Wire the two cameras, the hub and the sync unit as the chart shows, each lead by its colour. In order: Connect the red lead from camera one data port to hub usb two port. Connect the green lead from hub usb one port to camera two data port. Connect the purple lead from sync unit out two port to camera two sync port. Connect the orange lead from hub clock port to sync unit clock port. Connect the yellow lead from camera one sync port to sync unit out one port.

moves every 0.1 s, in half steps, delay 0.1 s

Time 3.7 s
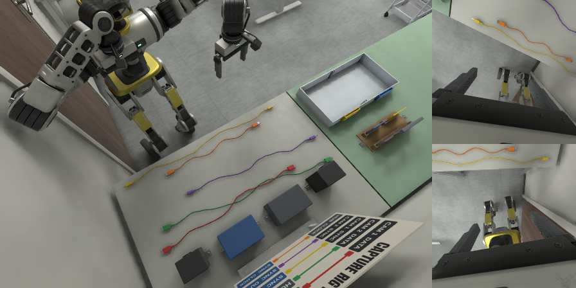C567 R424643373500600500426500433110e377617326 L509654393500600500426500433110e510611465

hold
R500496500 L500496500
R500486500e500486500 L500486500e500486500
R500470500e500470500 L500470500e500470500
R500458500e500458500 L500458500e500458500
R500450500e502454501 L500448500e498454499
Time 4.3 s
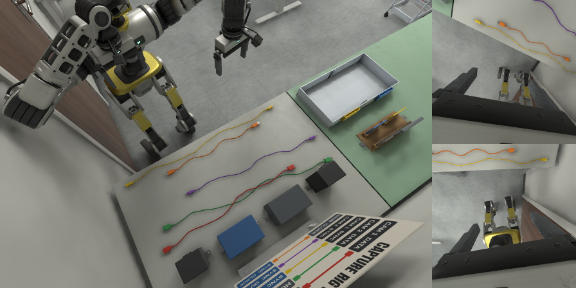C567 R424639373500600500426500433110e377614326 L509650393500600500426500433110e509608465

R500450500e502454501 L500450500e498454499
R500452500e502456501 L500454500e498456499
R500456500e500458500 L500458500e500458500
R500460500e500458500 L500460500e500460500
R500462500e498460499 L500462500e500460500
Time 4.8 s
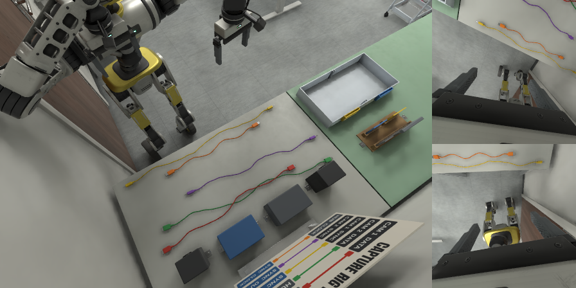C567 R424626373500600500426500433110e377602326 L509637393500600500426500433110e509596464

R500460500e500460500 L500460500e500460500
R500460500e500460500 L500460500e500460500
R500462500e500460500 L500462500e500460500
R500464500e498460499 L500464500e502460501
R500470500e498462496 L500468500e503462503
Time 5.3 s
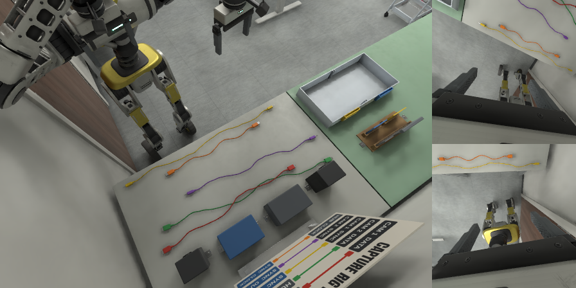C567 R424616373500600500426500433110e377591326 L509627393500600500426500433110e509585464

R500482500e500476497 L500482500e502474501
Le500492500
hold
hold
hold
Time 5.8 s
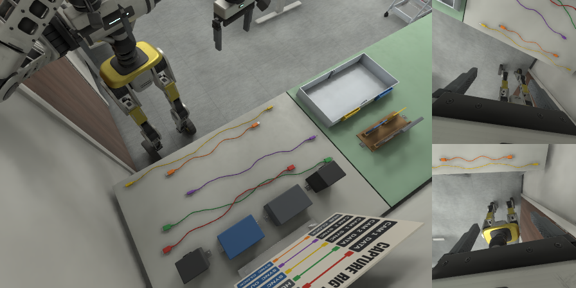C567 R424612373500600500425500433110e377586326 L509623393500600500426500433110e510580465

hold
L501530498497500497460
R500500500 L503562497492500493460
L507586495489500491460
L507596492486500488460e517530520
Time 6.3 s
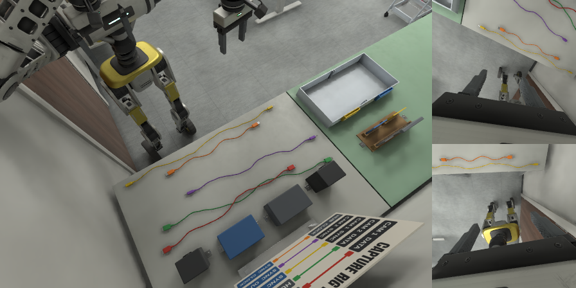C567 R424612373500600500426500433110e377586326 L509632393503600496426500433062e511582466

L505600491483500486468e515530519
L507600492483500486500e515534516
L507602492483502486500e515536510
L507600492483502486500e513534503
L505600494483500486500e516546500
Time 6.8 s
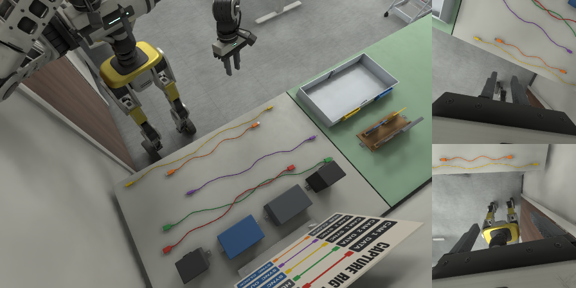C567 R424612373500600500426500433110e377586326 L511659391516597482425500434030e515591470

L505600494483500486500e518560497
L507600492483500486500e518562497
L507598492483500486500e515568495
L507600492483500486500
L508594494485500487500
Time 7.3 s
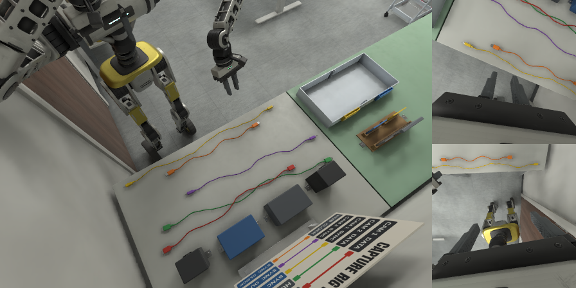C567 R424612373500600500426500433110e377586326 L512686389528590468425500434030e520607469

L507570495489500491500
L503542497
L501518498
hold
hold
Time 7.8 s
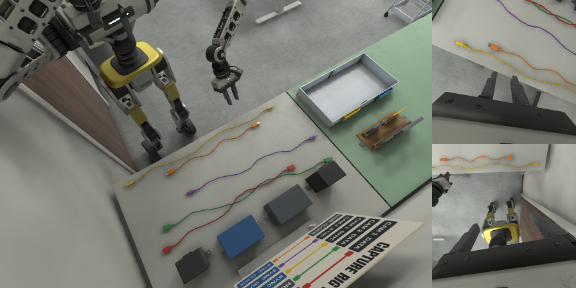C567 R424612373500600500426500433110e377586326 L513700388533587463425500434030e521617466

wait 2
R527504494504504495460e495490503
R556506488509508489460e492484506
R577508485514514483460e495490503
R587510483517518478460e503508497
R590510483520520475460e511522491
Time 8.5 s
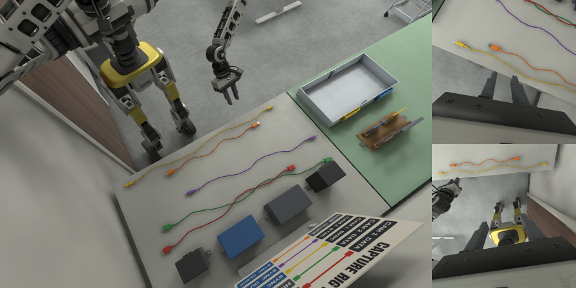C567 R434613371507600506422509438070e376584327 L513700388533587463425500434030e521617466

R590510483521520473500e515528489
R592508482521520473500e520532489
R592508482520520475500e525538490
R591508481520520475500e524536491
R591508481521520473500e519532493
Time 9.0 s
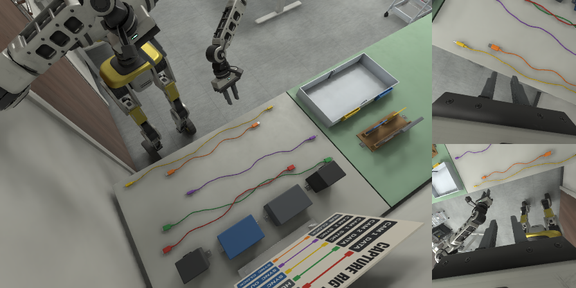C567 R458616366531593520418537457030e381591324 L513700388533587463425500433030e521617466

R591506481521520473500
R592506480520520475500
R592506480520522475500
R592506480521522473500
R589506480521520473500
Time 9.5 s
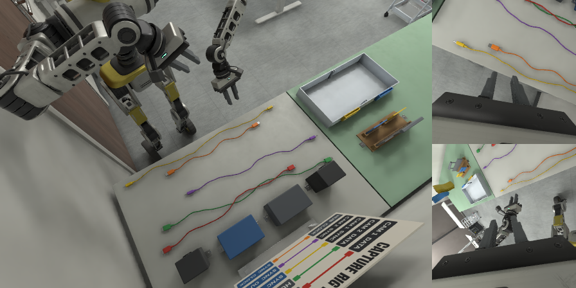C567 R482617361556578528423561481030e388599323 L513700388533587463425500434030e521617466

R591504478520520475500
R591504478520520475500
R585504479520520475500
R563504483514516481500
R538502490509510487500
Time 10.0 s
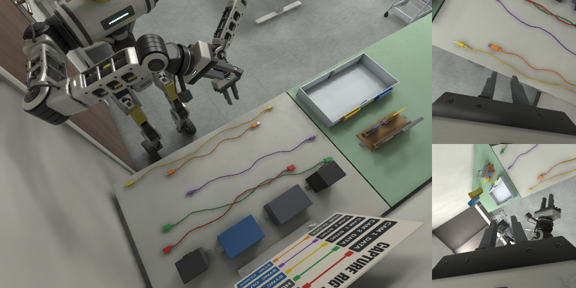C567 R506619355576558528438578507030e396608325 L513700388533587463425500433030e521617466

R518500497
hold
hold
hold
R499498502503500500500
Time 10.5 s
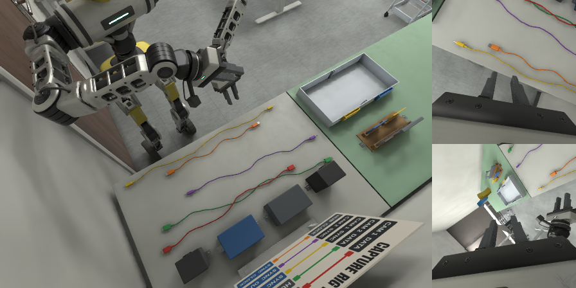C567 R511619354581552527443581513030e399610326 L513700388533587463425500434030e521617466

R502496510508500499500
R505492525520498496500
R507486543532498494500e503516500
R508476558549498492500e509522502
R509462569563498491500e510538504
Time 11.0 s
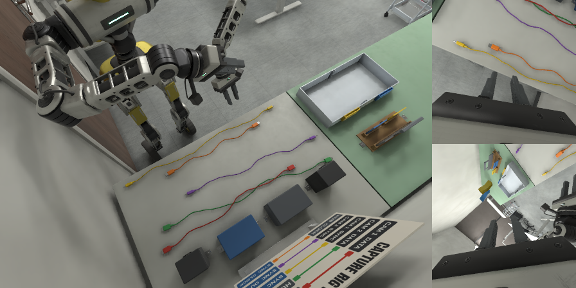C567 R512616361582544537446579527030e399613326 L513700388533587463425500433030e521617466

R508450570579496492500e512550505
R502432565593496494500
R496422550607496496500
R492412527620496499500
R491408495632496504500
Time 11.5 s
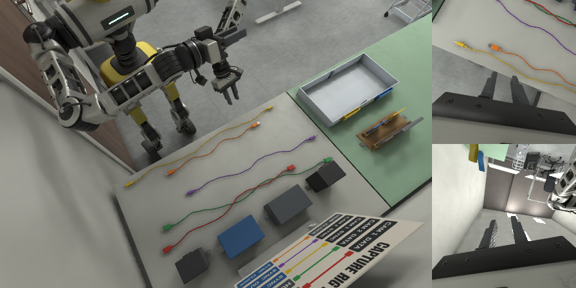C567 R513600377582497557447535578030e402626328 L513700388533587463425500434030e521617466

R489414458642494507500
R487434420652490511500
R488468383660488515500
R489510358667486516500
R489558345671486517500
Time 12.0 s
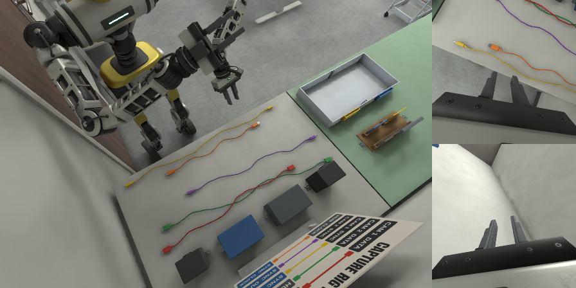C567 R510583362582449524445436553030e403646334 L513700388533587463425500434030e521617466

R488608349671486517500e487596560
R484654366671488517500e483592568
R477690398670490518500
R464708432661494519500
R446712461642502523500
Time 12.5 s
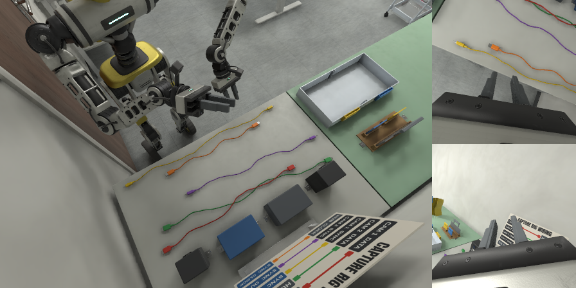C567 R505621324591486462460458419030e398670349 L513700388533587463425500434030e521617466

R425700477613512529500
R402682478581520538500
R384664475554522545500
R371644475536522547500e436530524
R364624480525522548500e442524524
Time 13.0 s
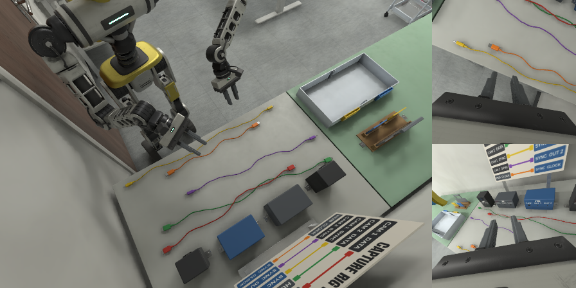C567 R483666318581543461450518415030e385685362 L513700388533587463425500434030e521617466

R366602486517520547500e445518518
R375584492514518544500e448514513
R386568496513514540500e455510512
R399552500511512533500e460506510
R415538503508510528500e467504508
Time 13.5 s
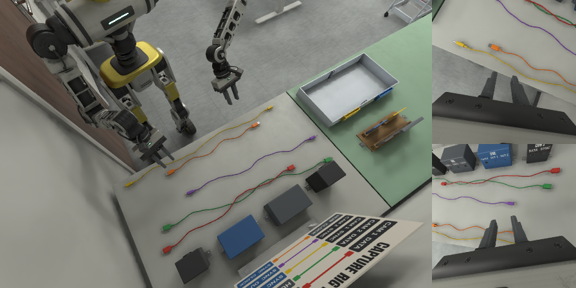C567 R449693315550577461431509428030e370690368 L513700388533587463425500434030e521617466

R434528503506508521500
R453518502505506515500
R476510500502504510500
R492504501
hold
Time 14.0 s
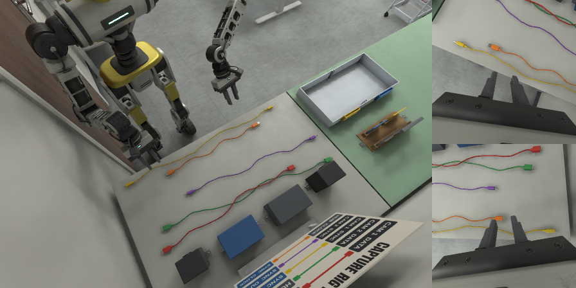C567 R434700316534586463425501434030e363690369 L513700388533587463425500434030e521617466

hold
hold
B502500503
B507500511
B515500523
B524501535
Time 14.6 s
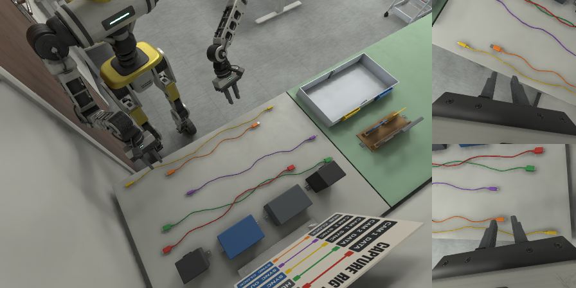C567 R436700316534587463426500433030e365690368 L515700389534587463426500433030e521617467

L503502500 B532501546
B538502556
R503500500 L501500501 B543503564
B547503570
B550503575
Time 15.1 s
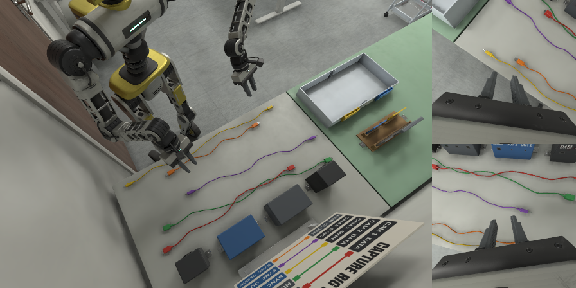C567 R475700313541587471442500419030e391690351 L537700401541587471442500419030e527617477

B552504578
B553504578
R501500502 L501502502 B551504576
B549503573
B545503567
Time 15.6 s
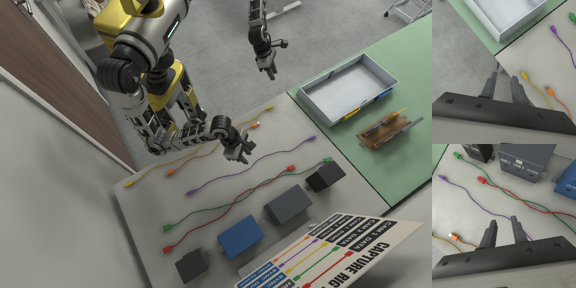C567 R524700321547587482465500406030e437690335 L561700422547587482465500406030e532617495

B540502560
B534502551
B527501541
L500498498 B520501530
R498500498 B512500518
